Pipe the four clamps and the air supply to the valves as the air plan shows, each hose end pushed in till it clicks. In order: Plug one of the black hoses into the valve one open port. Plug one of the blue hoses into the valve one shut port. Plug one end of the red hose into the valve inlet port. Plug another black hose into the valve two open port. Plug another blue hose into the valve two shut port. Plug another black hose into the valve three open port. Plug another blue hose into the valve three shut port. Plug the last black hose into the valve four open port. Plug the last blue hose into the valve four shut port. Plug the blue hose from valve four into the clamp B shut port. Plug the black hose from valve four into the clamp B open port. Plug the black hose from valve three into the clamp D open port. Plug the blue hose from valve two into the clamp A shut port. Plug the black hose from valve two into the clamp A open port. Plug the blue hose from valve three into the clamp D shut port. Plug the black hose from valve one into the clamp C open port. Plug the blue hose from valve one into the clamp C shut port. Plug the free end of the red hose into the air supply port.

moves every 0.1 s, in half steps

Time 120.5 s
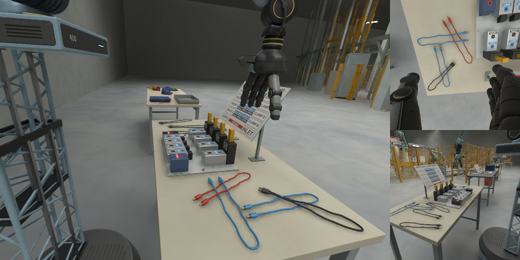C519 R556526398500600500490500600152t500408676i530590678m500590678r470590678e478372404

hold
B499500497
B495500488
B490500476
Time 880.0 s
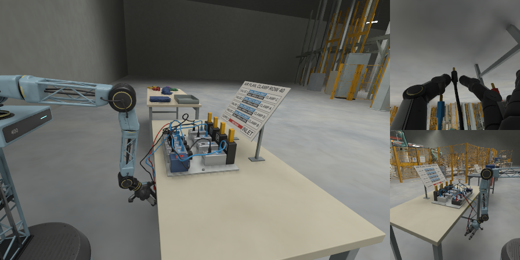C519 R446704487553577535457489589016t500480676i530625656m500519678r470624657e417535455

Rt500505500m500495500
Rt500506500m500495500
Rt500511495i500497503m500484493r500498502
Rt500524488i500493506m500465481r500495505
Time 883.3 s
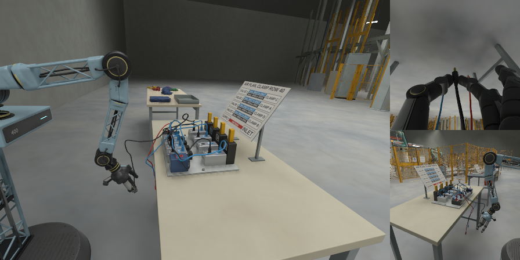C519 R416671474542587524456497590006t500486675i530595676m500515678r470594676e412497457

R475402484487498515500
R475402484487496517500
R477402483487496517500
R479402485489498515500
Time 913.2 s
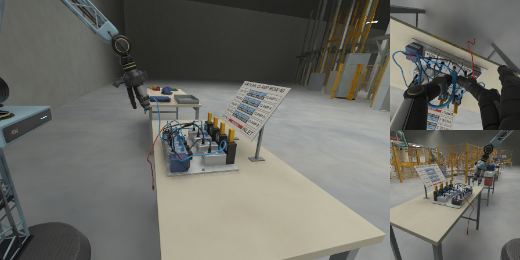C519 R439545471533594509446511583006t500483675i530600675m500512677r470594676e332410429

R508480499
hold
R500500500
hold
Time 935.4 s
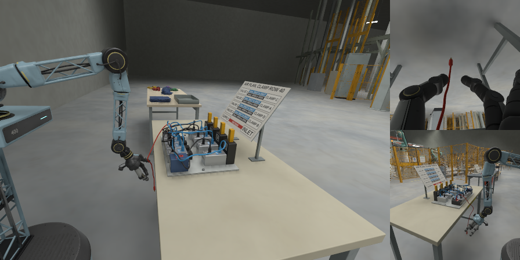C519 R427670503549585520476491597027t500474676i530625657m500524678r470625656e397496485

hold
hold
R504510498502502500500e511512489
R504524500504504500500
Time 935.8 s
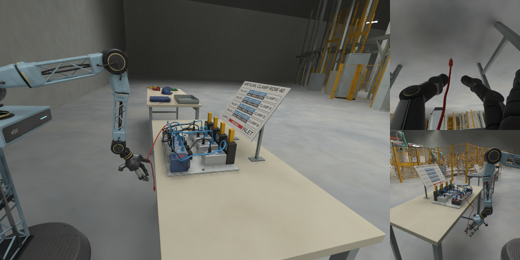C519 R427670503550584520476491597027t500474676i530625657m500524678r470625656e398497485

R508546499504506500500
R510560501506508502500
R512568499506510502500
R514564499506510500500e523568484
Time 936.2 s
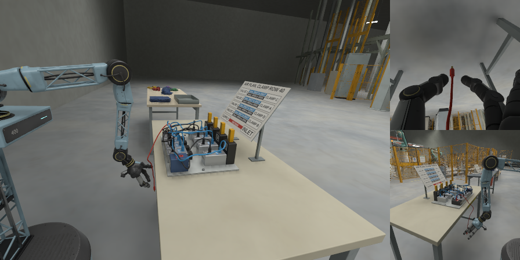C519 R430684503550584520483487598027t500474676i530625657m500524678r470625656e402509484

R518550503504506500500e517554487
R528532502504504500500
R532518502
R532510502
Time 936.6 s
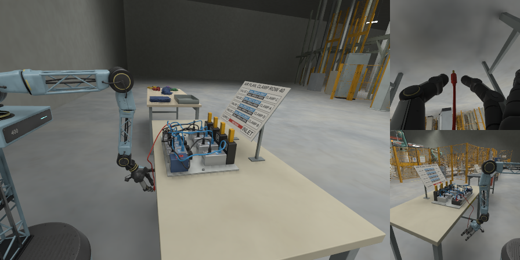C519 R436691504551583520486485598027t500474676i530625657m500524678r470625656e405518481

R524504502
R516502501
R508502499
hold
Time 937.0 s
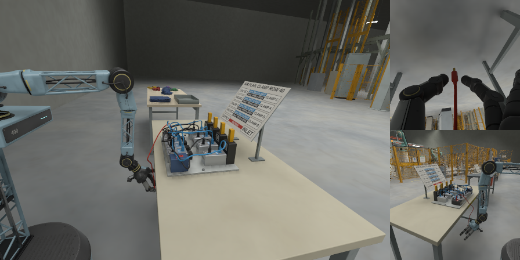C519 R439691504551583521486485598027t500474676i530625657m500524678r470625656e405519480

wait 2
Rt500504500m500496500
Rt500505500m500494500
R498500500t500505500m500494500
Rt500505500m500494500
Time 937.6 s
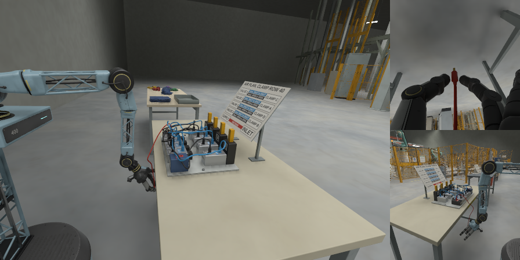C519 R439691504551583521486485598018t500478676i530625657m500519679r470625656e405519480

Rt500505500m500494500
Rt500505500m500494500
Rt500505500m500494500
Rt500511495i500498502m500481491r500496503
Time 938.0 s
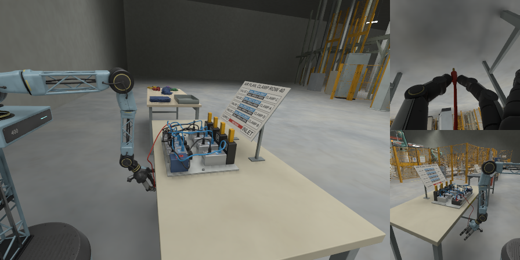C519 R438691504551583521486485598010t500481676i530625657m500515679r470625656e405519481

Rt500523489i500495505m500464479r500493506
Rt500532481i500492507m500453466r500493506
Rt500531482i500492507m500454468r500492506
Rt500532483i500492506m500453468r500492506
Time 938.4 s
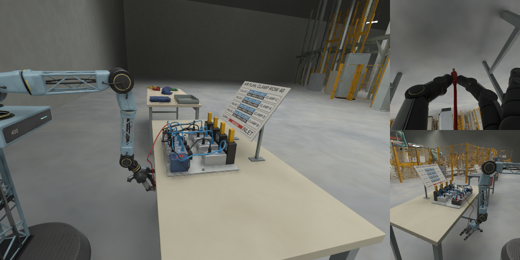C519 R438692504551583521486485598006t500484675i530618663m500513678r470617663e405519481

Rt500531483i500492506r500492506
Ri500493505r500492505
Ri500493504r500492505
Ri500497502r500492505
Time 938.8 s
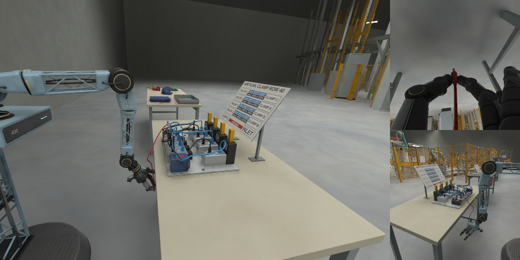C519 R438691504551583521486485598006t500484675i530610669m500513678r470608669e405519481

Ri500496502r500492505
Ri500495503r500493504
hold
hold
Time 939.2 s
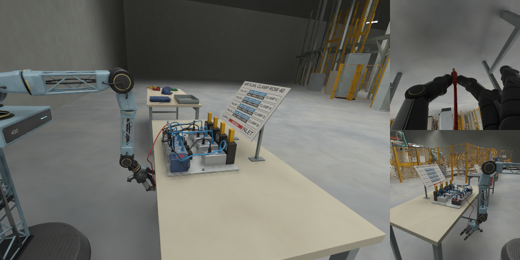C519 R438691504551583521486485598006t500484675i530603673m500513678r470599675e405519481

R492494495
R481488489
R467482482
R454474477
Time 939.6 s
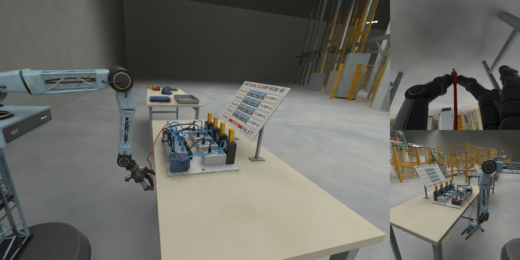C519 R434689502551583521486485598006t500484675i530602674m500513678r470598675e405516480

R444460470498500502500e498462494
R442446466496500504500e499444486
R448428463497498508500e493420484
R456412465495498512500e488398475
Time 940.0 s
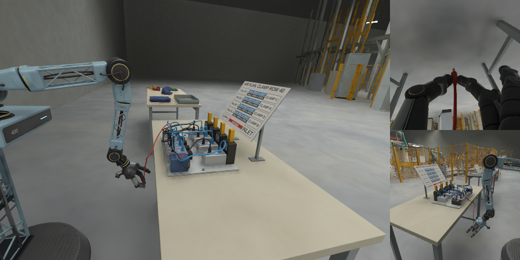C519 R422678495549585520486486598006t500484675i530602674m500513678r470598675e404504478

R466402470493496514500e487384459
R474400474493496516500e477378459
R478398473493496516500e466376464
R478398475493496518500e454376467
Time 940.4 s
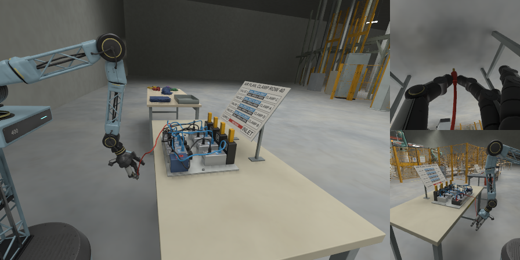C519 R416659489540590517484488598006t500484675i530602674m500513678r470598675e400479470

R480398475493496518500e446378465
R484396471493496516500e441382460
R488396469493496514500e437388456
R500396464495494512500
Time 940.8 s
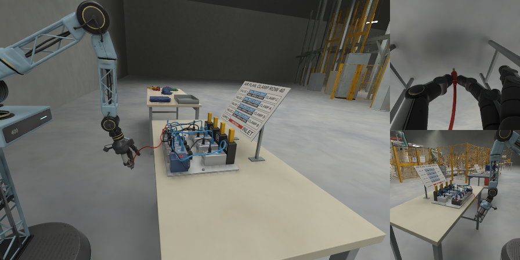C519 R412635482528595514482491598006t500484675i530602674m500513678r470598675e388454461

R513394457497494508500
R529392446496496504500
R542392439496496500500
R550394437498496496500
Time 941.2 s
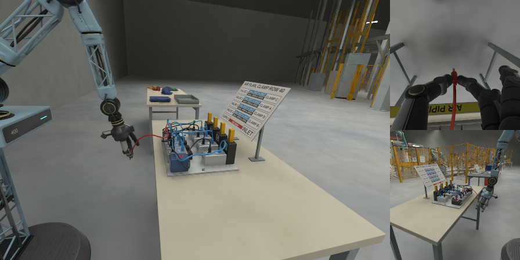C519 R415615473524596513479492597006t500484675i530602674m500513678r470598675e373434447

R554394434498496496500
R554394432496496496500
R554394434496496494500
R554394434498496494500
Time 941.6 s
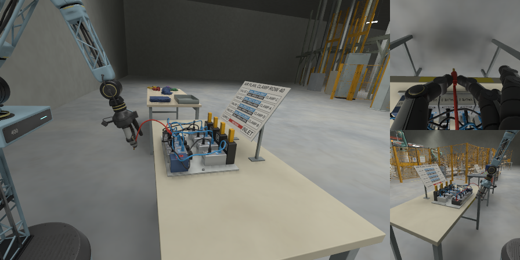C519 R428589457528595512475496597006t500484675i530602674m500513678r470598675e358420431

R554396432498498496500e431460448
R552396433496498496500e433466460
R552396437496496494500e440472464
R550402439496496494500e448478471
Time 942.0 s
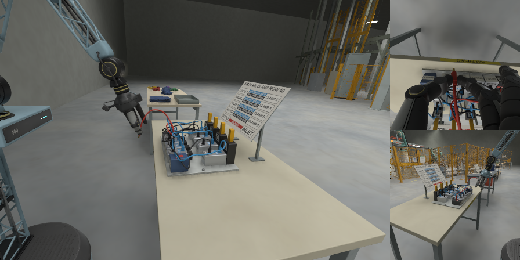C519 R439566443531594510472499596006t500484675i530602674m500513678r470598675e344413421

R545414445e459484481
R535434460498500498500
R524454472496500498500
R513474483
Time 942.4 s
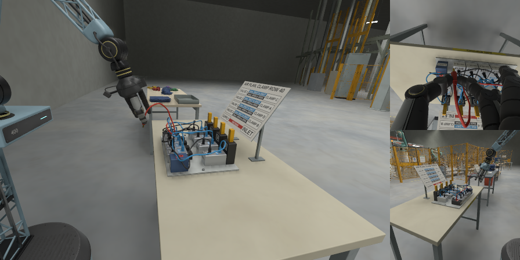C519 R446551433532594509471501596006t500484675i530602674m500513678r470598675e337410417

hold
R502498500
hold
hold
hold
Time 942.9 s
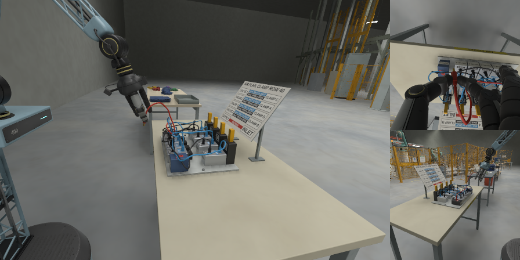C519 R447550433533594508471502596006t500484675i530602674m500513678r470598675e337410418

R514502497502498498500
R536502496504496498500
R564504492506494498500
R588506490508490495500
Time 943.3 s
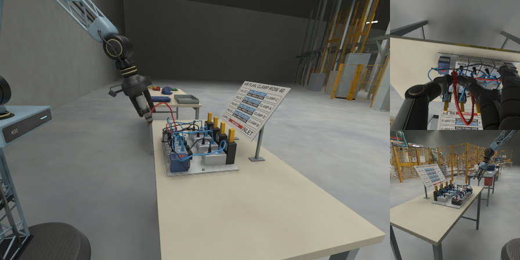C519 R454550432534594511468500595006t500484675i530602674m500513678r470598675e342412416

R608510489512488495500
R615514486512488493500
R603524485511486491500
R581536489513486491500
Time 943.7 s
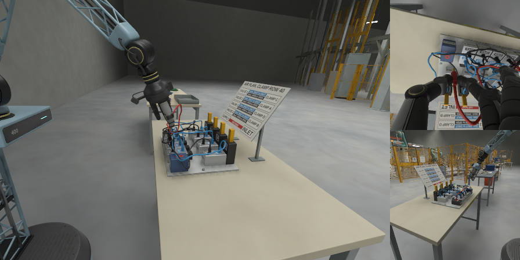C519 R477554430535591521459495591006t500484675i530602674m500513678r470598675e361421406

R555548490513488491500
R538556492511488489500
R522556495509490491500
R512552495508494493500
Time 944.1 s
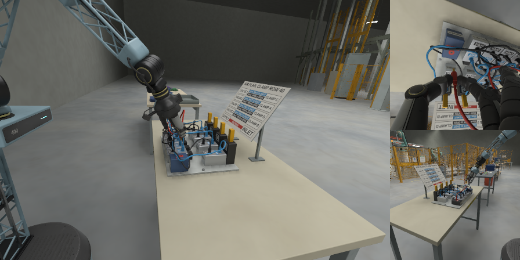C519 R486565428537587531451490587006t500484675i530602674m500513678r470598675e372431393

R506546498506496496500
R500540500e519522477
R498532498
R498526500
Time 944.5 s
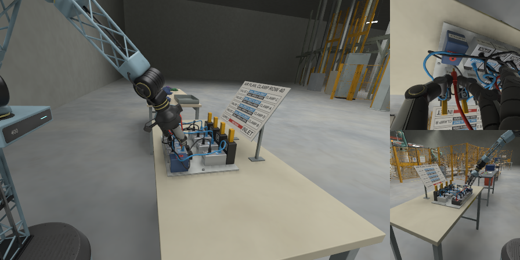C519 R487574428538586534449489585006t500484675i530602674m500513678r470598675e377436387

R498518498
R498512500
hold
R500502500
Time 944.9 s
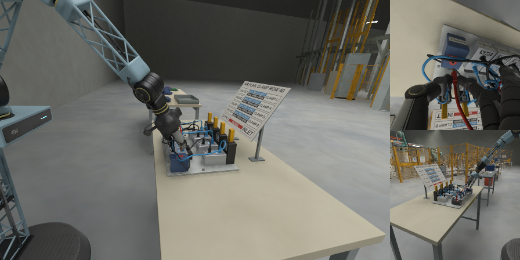C519 R487577428538586534449489585006t500484675i530602674m500513678r470598675e378438386

hold
hold
R498508500
R496516498
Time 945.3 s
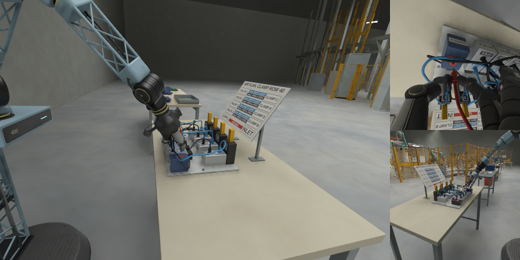C519 R487578427538586534449489585006t500484675i530602674m500513678r470598675e379438385

R496520496t500530484i500499500m500452467r500499500
R496518498t500531483m500453468
R500514502i500498501r500498500
R504510504i500497501r500497501
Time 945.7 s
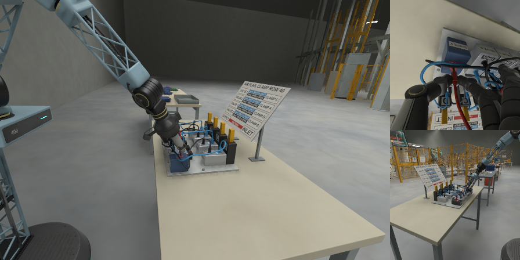C519 R486581427538586534449489585006t500484675i530600674m500513678r470597675e380440384

R506506504
R506506504
R504506504i500497501
hold
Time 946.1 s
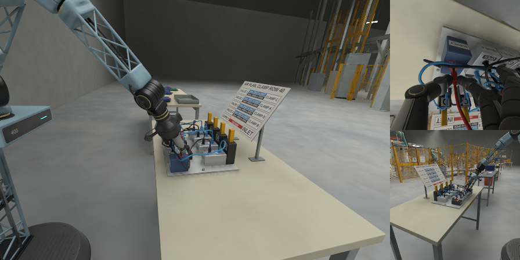C519 R487582428538586534449488585006t500484675i530596676m500513678r470597675e382441384

R502506502
R500508500
R500510500
R498512500
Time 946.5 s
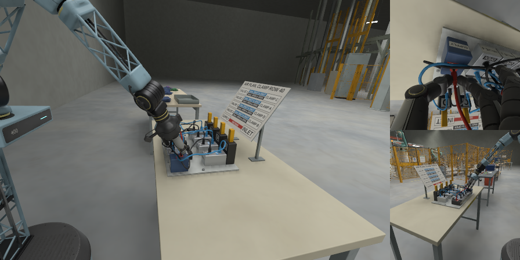C519 R487583428538586534449488585006t500484675i530595676m500513678r470597675e382442384

hold
hold
hold
hold
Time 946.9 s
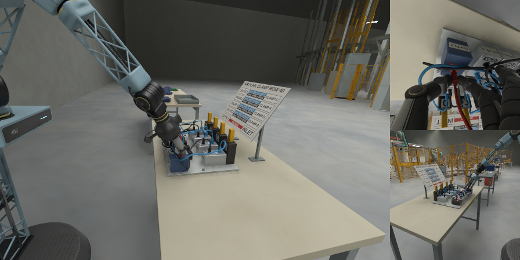C519 R487584428538586534449488585006t500484675i530595676m500513678r470597675e382442383

hold
hold
R500512502
R502520502
R502524502
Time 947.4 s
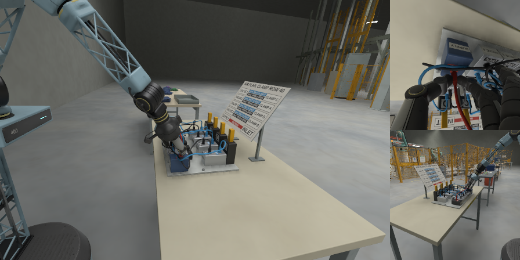C519 R487585428539585535449489585005t500484675i530595676m500513678r470597675e383443383

R500526502
R500528502
R500522502
R500524502
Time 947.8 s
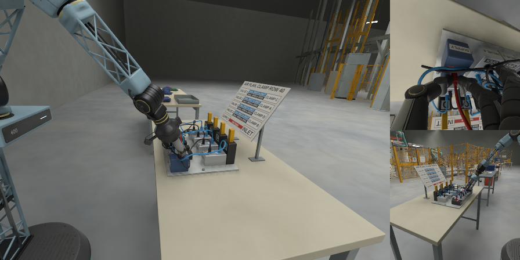C519 R487586428539585535449488585005t500485674i530595676m500513678r470598675e383444382

hold
hold
R500514502
R500504502
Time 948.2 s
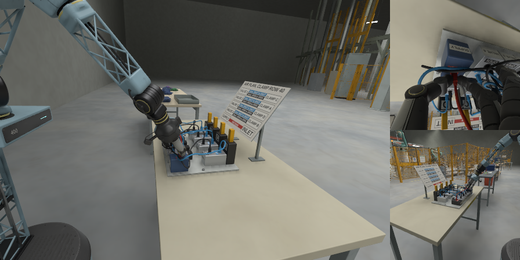C519 R487586428539585535449488585005t500485674i530595676m500513678r470598675e383444382

R502500502
R502496502
hold
hold
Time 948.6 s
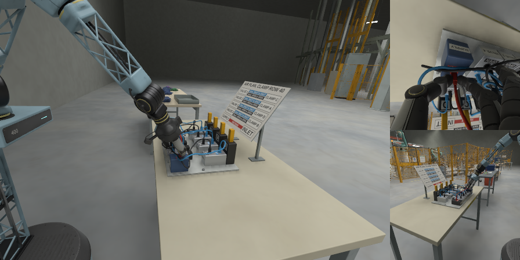C519 R487585428538586535449488585006t500484675i530595676m500513678r470597675e383443382

R500500500500500500500
hold
hold
hold
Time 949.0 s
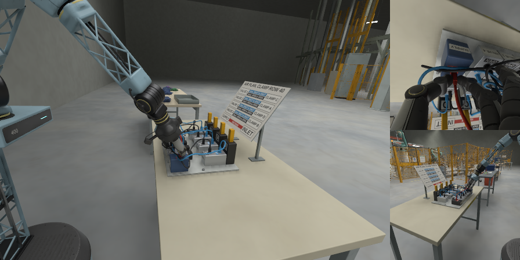C519 R487585428538586535449488585006t500484675i530595676m500513678r470597675e383444382

R500498502496500500500
R502496502t500521489i500505498m500464478r500503499
R502496502494500500500t500495499i500518490m500496495r500515492
R500494500t500473501i500522487m500526500r500523485
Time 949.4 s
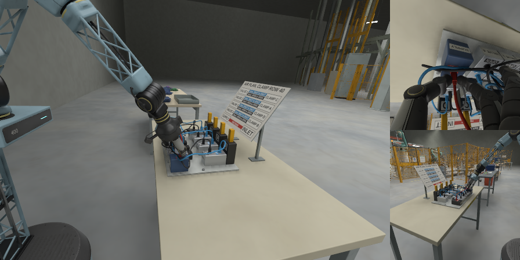C519 R487585428537587533449489586010t500481675i530606670m500514677r470605671e383443385

R498484500496500502500t500471501i500523484m500534500r500522484
R492474497496500502500t500472501m500534501r500518485
R485458491496500502500t500486500m500515500r500515487
R479442481m500504500r500511490
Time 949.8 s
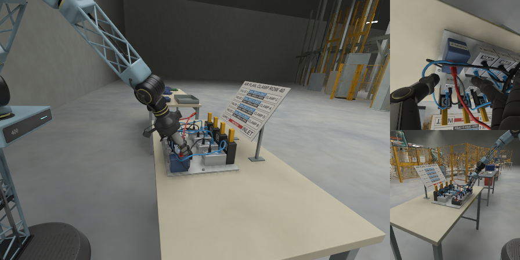C519 R485578427536588531450490586071t500453676i530624658m500547678r470628654e380438389

R473424462t500499500
R466414444m500499500r500497503
R456414433r500494506e421448489
R445416423
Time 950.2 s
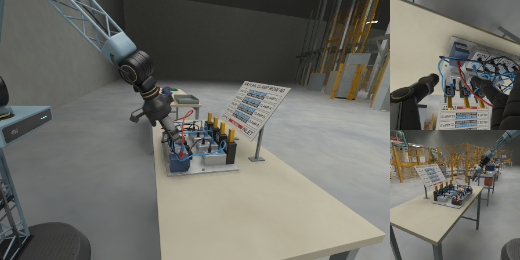C519 R477560414536588531450491586071t500452676i530624657m500546678r470627655e365427387

R433422420502498502500r500497503
R427426419
R427432423504500500500
R433438430504500498500
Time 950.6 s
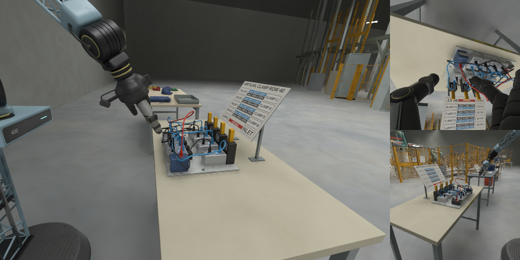C519 R462544398537587532450490586071t500452676i530624657m500546678r470625657e345418384

R446456445504500498500
R466472464504498498500
R485486483
R496496494502500500500
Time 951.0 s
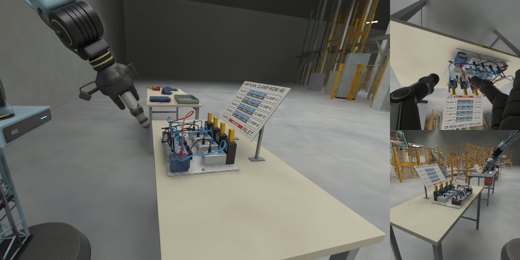C519 R455539391539586534449489585071t500452676i530624657m500546678r470625657e335414384

hold
hold
hold
hold
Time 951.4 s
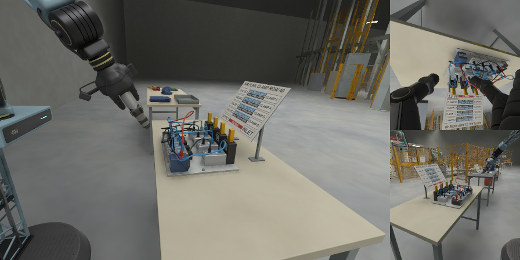C519 R455539391539586534449489585071t500452676i530624657m500546678r470625657e335414384

hold
hold
hold
hold
